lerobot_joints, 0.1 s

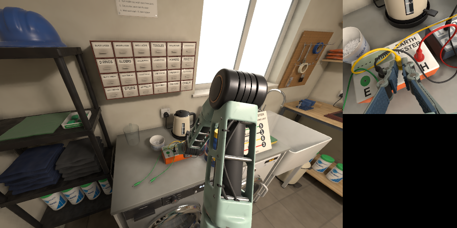R joints 37 30 18 133 -1 -25 -13, 544 -159 997, 69 -14 -71, -19 -98 0, 11. Torso joints 443. Base. Camera 4 105 1605, 82 -29 -49, -34 -94 0
{"j1.pos": 37.4, "j2.pos": 29.9, "j3.pos": 18.5, "j4.pos": 133.2, "j5.pos": -0.8, "j6.pos": -25.4, "j7.pos": -12.9, "grip.pos": 8, "t1.pos": 443.2, "forward.pos": 0.0, "left.pos": 0.0, "turn_left.pos": 0.0}

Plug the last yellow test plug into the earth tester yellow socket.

{"j1.pos": 37.0, "j2.pos": 31.1, "j3.pos": 18.1, "j4.pos": 133.0, "j5.pos": -0.7, "j6.pos": -26.0, "j7.pos": -13.2, "grip.pos": 0, "t1.pos": 443.0, "forward.pos": 0.0, "left.pos": -0.1, "turn_left.pos": 0.0}
